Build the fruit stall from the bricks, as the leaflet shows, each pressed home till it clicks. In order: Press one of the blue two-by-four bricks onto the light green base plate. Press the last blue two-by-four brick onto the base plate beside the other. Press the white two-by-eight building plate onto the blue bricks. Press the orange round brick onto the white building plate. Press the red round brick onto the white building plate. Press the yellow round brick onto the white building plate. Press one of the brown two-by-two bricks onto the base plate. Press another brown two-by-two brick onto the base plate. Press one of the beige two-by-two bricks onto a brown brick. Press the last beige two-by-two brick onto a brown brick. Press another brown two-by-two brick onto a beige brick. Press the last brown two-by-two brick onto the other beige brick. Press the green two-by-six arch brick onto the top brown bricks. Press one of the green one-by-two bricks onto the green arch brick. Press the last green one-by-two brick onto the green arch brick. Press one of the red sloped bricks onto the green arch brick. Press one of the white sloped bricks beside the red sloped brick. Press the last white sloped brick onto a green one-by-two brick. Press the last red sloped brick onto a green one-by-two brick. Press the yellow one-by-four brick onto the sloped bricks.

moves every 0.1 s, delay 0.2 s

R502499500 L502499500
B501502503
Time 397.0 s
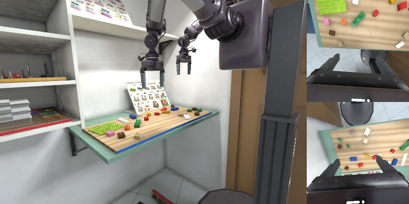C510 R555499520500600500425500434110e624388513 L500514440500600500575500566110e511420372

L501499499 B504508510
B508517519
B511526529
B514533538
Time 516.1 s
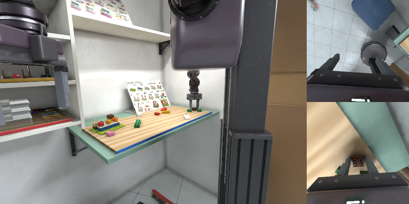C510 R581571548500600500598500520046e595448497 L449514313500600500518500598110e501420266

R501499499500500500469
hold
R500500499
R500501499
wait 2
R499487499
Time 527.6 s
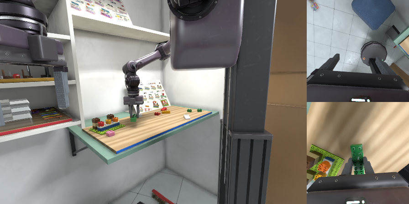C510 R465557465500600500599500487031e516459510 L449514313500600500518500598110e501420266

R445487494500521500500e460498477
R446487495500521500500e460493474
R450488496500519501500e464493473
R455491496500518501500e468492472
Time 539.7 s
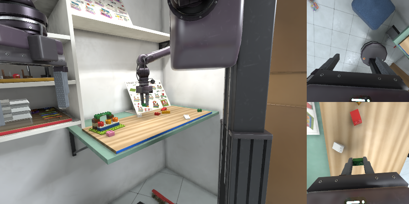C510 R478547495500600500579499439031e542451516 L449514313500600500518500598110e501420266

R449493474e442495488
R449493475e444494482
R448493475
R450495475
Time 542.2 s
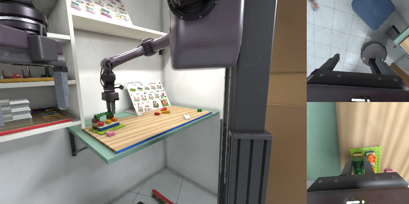C510 R434555473500600500579500438031e496455499 L449514312500600500518500598110e501420266

hold
hold
hold
R502498500
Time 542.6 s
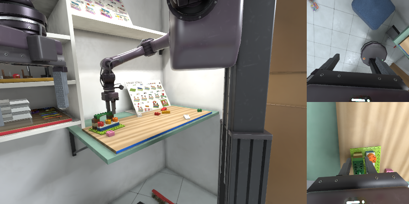C510 R433555473500600500579500438041e496455499 L449514312500600500518500598110e501420266

R502488500
R504477502500500500505e503487503
R515476507500498500500
R531482512500496500500
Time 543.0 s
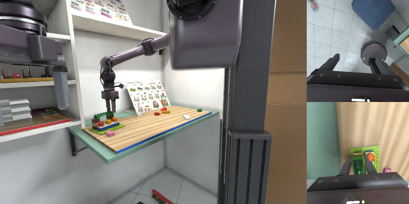C510 R434551473500600500579500438041e496454500 L449514313500600500518500598110e501420265

R544492517500495500500
R552500521500494500500
R556505523500493500500
R555505523500493500500
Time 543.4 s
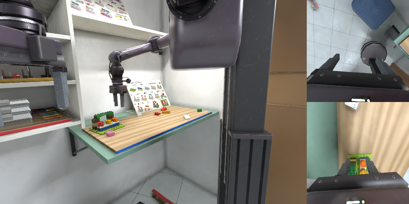C510 R452545480500600500583500444046e514450510 L449514313500600500518500598110e501420265

R554505522500493499500
R555505521500493499500
R555505521500493500500
R555505522500493500500
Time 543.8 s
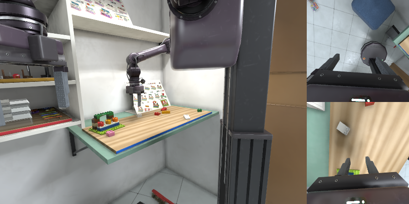C510 R473547489500600500588500453046e532451516 L449514313500600500518500598110e501420266

R555505522500493500500
R555505522500493500500e560502486
R554505521500493500500e559504480
R555505521500493499500e556501477
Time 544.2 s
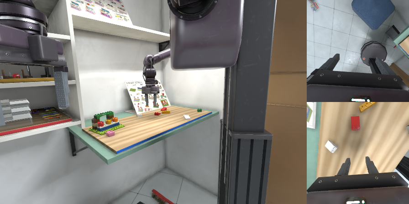C510 R500550499499600500593501464046e567452513 L449514313500600500518500598110e501420266

R555505521500493499500e549495474
R555505522500493500500e545492470
R554505522500493500500e540493469
R555505521500493500500
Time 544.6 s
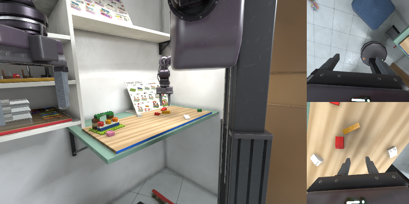C510 R522552508500600500596500473046e585452504 L449514313500600500518500598110e501420266

R555505521500493500500
R555505522501493500500e522488474
R554505521501493500500e516490478
R554505521500493499500e507480488
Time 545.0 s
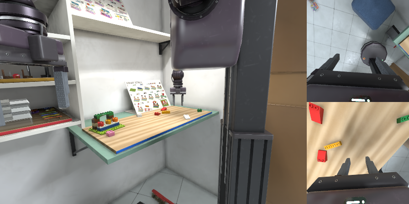C510 R546555517500600499599500483046e601447490 L449514313500600500518500598110e501420266

R554505521500493500500e497471498
R554505521500493500500e488464506
R551507521500493500500e483472512
R545508518500494500500e488487510
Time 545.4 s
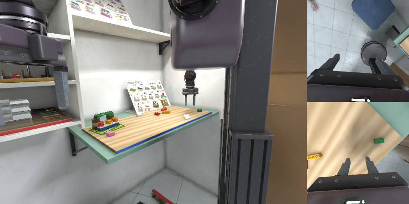C510 R570557527500600500600500494046e604438484 L449514313500600500518500598110e500419266

R532512512501496500500e495503507
R518514506501498500500e498509506
R507509502e500508503
hold
